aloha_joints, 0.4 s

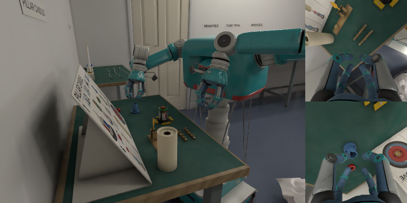R joints 65 33 -41 101 57 -102 68, 524 -116 82, 32 11 -94, 95 -8 31, 42, tips 0 -28 123, 27 0 123, 0 27 123, -27 0 123. L joints 84 76 -68 128 -100 80 -39, 447 256 129, 37 -2 -93, -35 -93 -12, 23, tips 0 19 123, 19 0 123, 0 -18 123, -19 0 123. Torso joints 345. Camera 941 646 366, -54 -77 -34, -82 58 -3
[1.472, 1.331, -1.186, 2.234, -1.743, 1.394, -0.681, 0.19, 0.000, 0.019, 0.123, 0.019, 0.000, 0.123, 0.000, -0.018, 0.123, -0.019, 0.000, 0.123, 1.141, 0.583, -0.722, 1.771, 0.989, -1.773, 1.179, 0.33, 0.000, -0.028, 0.123, 0.027, 0.000, 0.123, 0.000, 0.027, 0.123, -0.027, 0.000, 0.123, 0.345]

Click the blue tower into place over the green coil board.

[1.472, 1.330, -1.186, 2.235, -1.743, 1.394, -0.680, 0.19, 0.000, 0.018, 0.122, 0.019, 0.000, 0.123, 0.000, -0.018, 0.123, -0.019, 0.000, 0.123, 1.306, 0.550, -0.907, 1.463, 1.268, -1.779, 1.117, 0.33, 0.000, -0.028, 0.124, 0.028, 0.000, 0.123, 0.000, 0.028, 0.123, -0.028, 0.000, 0.123, 0.345]
